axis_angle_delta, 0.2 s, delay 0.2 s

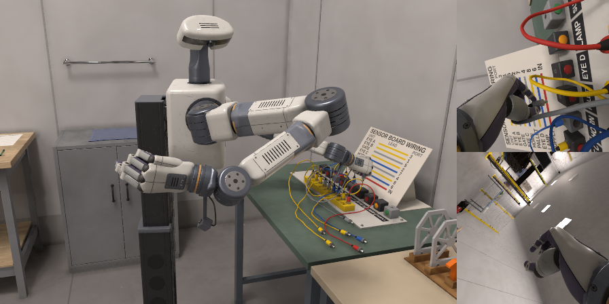R -99 -525 453, -76 60 25, -60 -79 8, 12, tips 15 28 125, 15 66 125, 6 44 74, -10 40 66, -22 39 59. L 763 277 121, 41 71 -58, -87 50 0, 2, tips 16 -35 124, 15 -60 126, 7 -45 63, -10 -43 56, -22 -42 51. Base. Camera 58 -1311 710, 6 96 -29, 100 -7 0

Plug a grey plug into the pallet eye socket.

right position: 0.0 0.0 0.0; gripper: 1.2; thumb: 0.0 0.0 0.0; index: 0.0 0.0 0.0; middle: 0.0 0.0 0.0; ring: 0.0 0.0 0.0; little: 0.0 0.0 0.0
left position: 0.0 -0.1 -3.0; rotation: -0.86 0.52 -0.05 1.4; gripper: 0.0; thumb: 0.0 -0.8 -0.2; index: 0.2 0.9 -0.3; middle: 0.0 0.0 0.0; ring: -0.1 0.0 -0.1; little: 0.0 0.0 0.0
base: 0.0 0.0 0.0
